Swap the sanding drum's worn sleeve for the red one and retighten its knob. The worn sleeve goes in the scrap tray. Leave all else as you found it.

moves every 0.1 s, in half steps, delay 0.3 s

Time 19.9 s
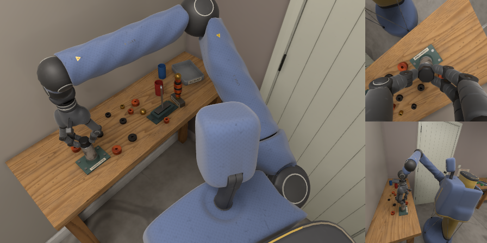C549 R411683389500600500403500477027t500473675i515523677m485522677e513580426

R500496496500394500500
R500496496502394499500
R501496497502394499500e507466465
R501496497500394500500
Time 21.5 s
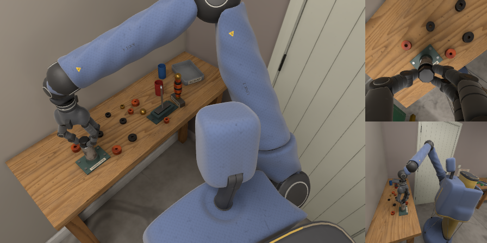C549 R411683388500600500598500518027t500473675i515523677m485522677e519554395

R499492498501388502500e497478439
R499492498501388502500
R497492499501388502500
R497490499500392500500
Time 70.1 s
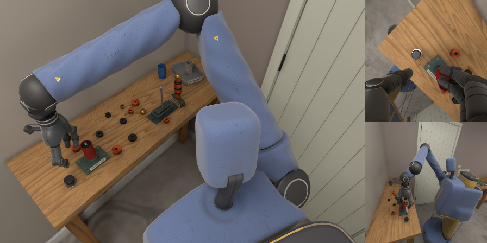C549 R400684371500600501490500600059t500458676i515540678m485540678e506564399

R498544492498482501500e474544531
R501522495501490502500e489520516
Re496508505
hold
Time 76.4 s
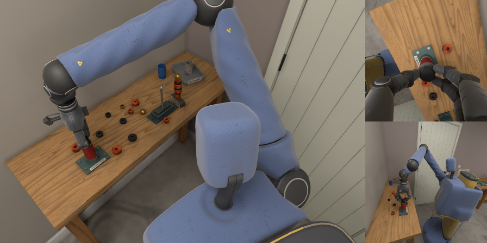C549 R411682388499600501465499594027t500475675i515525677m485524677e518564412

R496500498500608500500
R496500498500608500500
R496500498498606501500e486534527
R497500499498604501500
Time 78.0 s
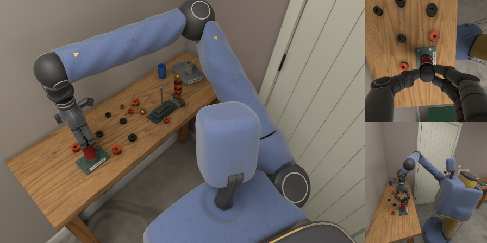C549 R410682389501600498559498419027t500475675i515525677m485524677e510586430

R502500499500590500500e505500504
R501500497500590500500e507494500
R502500496500590500500
R501500497500572500500
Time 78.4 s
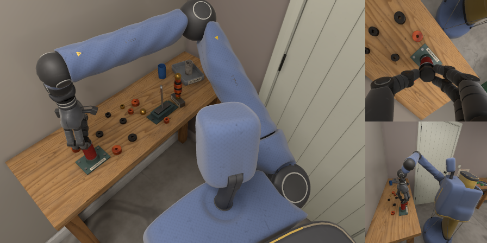C549 R410682389500600498498498400027t500475675i515525677m485524677e511587431

R501500497500548500500e501506506
R501500497500534500500e508486493
R501500497500530500500e509480488
R501500497500528500500
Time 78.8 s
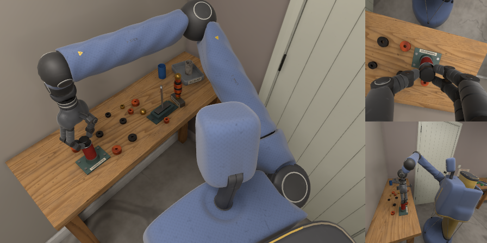C549 R411682389499600498445498417027t500475675i515525677m485524677e512587432

R501500497500528500500
R501500497500530500500
R501500497500536500500t500526489m500477491
R500498496500558500500e496512509
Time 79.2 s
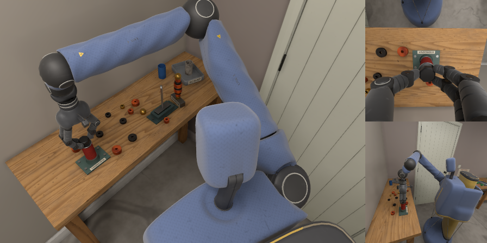C549 R411682389499600499428498431027t500475675i515525677m485524677e513584430

R501496495500580500500e502494496
R501494495500592500500e502488492
R501494495500598500500
R501492495500598500500e496508505
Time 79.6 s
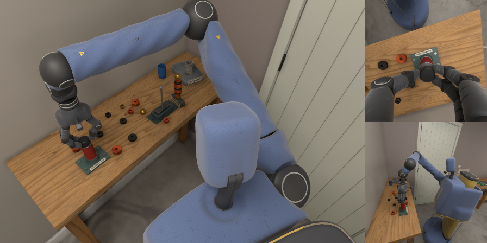C549 R411682389499600499408498460027t500475675i515525677m485524677e513587432

R501490495500596500500e501488490
R501490495500586500500e501488490
R500490496501554502500e501498497
R501490497501522502500
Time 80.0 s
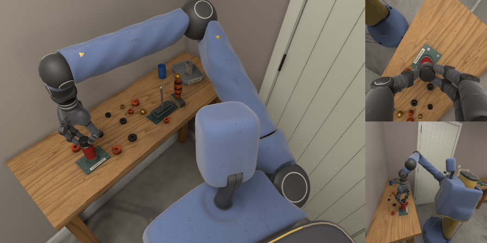C549 R411682388499600500404499527027t500475675i515525677m485524677e513586432

R501490497500504500500
hold
hold
R501496497500496500500t500520492i500482494m500483494e501492495
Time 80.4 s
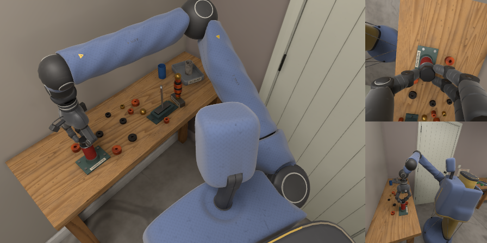C549 R411682388499600501418498557027t500475675i515525678m485524677e513585430

R501500497499492498500t500507498i500494498m500494498e502484487
R496502498499486498500t500499500i500501500m500501500e501478481
R495504499499476498500t500498500i500502500m500502500e495494491
R495504499500444500500t500497500i500503500m500503500
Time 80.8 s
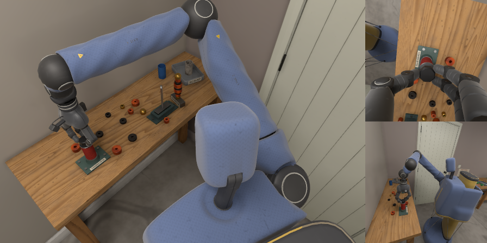C549 R411682388499600500417499556027t500475675i515525678m485524677e513584430

R496504498500414500500t500497500i500504500m500505500
R499502498502398499500t500495500i500505500m500507500e507474480
R499500498502396499500t500494500
R501498497500396500500e510470473
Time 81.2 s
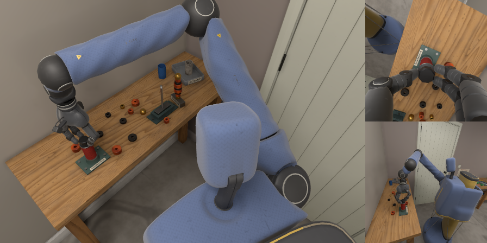C549 R411682388500600500404500530034t500471676i515528678m485526677e513581427

R501498497500396500500t500499500
R502498499500396500500
R499498498500396500500e509470472
R499498498500396500500
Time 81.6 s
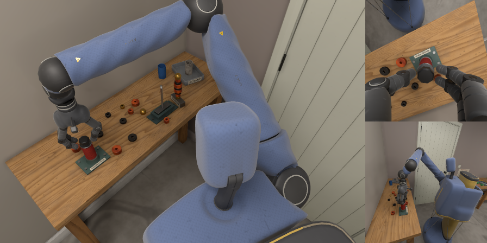C549 R410683388500600500406500465044t500465676i515532678m485532678e514575422

R501498497501394502500t500500501
R501498497501392502500e508468463
R499498498502392499500
R498498497502392499500
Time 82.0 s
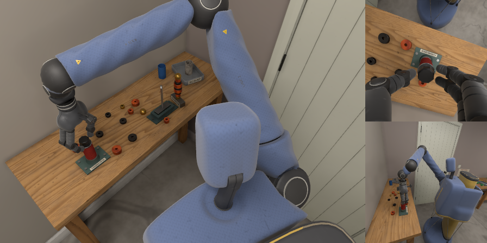C549 R411683388500600500464500407044t500466676i515532678m485533678e516569416

R499498498500390500500m500500501e507470461
R502498499500390500500
R502496499501392502500
R500498496501392502500e504472456
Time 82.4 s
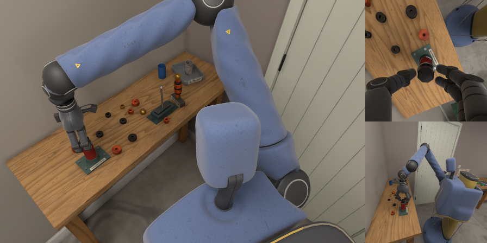C549 R410683388501600500541500409044t500466677i515532678m485533678e517562407

R499498498500392500500
R499498498500392500500
R499498498500390500500e500478449
R501498497500388500500
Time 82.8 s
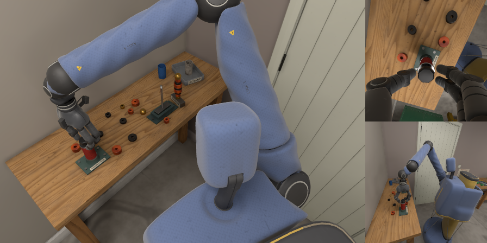C549 R411683388500600500594500465044t500466677i515532678m485533678e519555397

R501498497500386500500
R502496499501386502500e497480444
R502498499501386502500
R501498497500386500500
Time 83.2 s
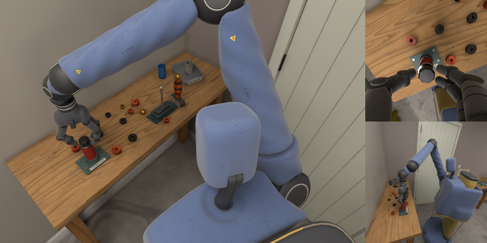C549 R410683388501600500590500543044t500466677i515532678m485533678e519550386

R499498498500394500500
R499498498500404500500
R501496497500410500500e494496474
R501498497500412500500e497500495
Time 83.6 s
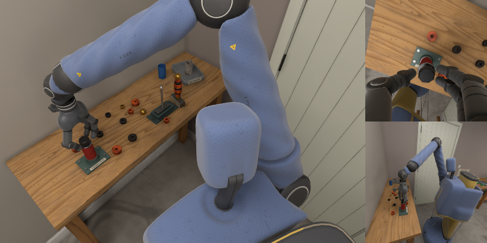C549 R411683388500600500530500595044t500466677i515532678m485533678e518546373

R500498500500412500500e500502507
R500498500500412500500e499502505
R501498497500414500500e500502507
R501498497503418501500e499500498
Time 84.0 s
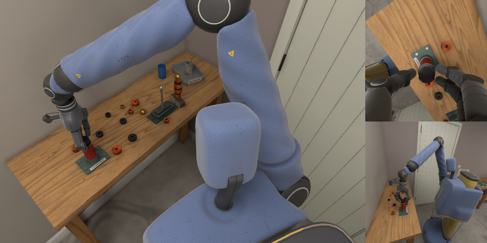C549 R411683388500600500466500594044t500466677i515532678m485533678e517545367

R501498497503444501500
R501498497500476500500
hold
hold
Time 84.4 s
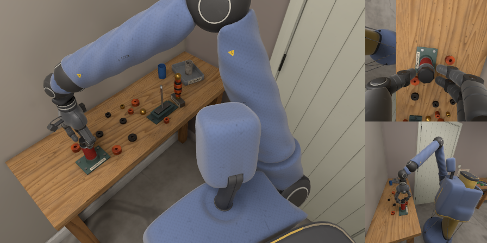C549 R411683388500600500419500558044t500466677i515532678m485533678e517545367

R500496500500504500500t500504500i500497501m500496500
R501494497500506500500t500511500i500489501m500489500e501504518
R501494497500508500500t500508498i500495499m500494498e505506527
R500496500500514500500t500501500i500497500m500497500e502506531
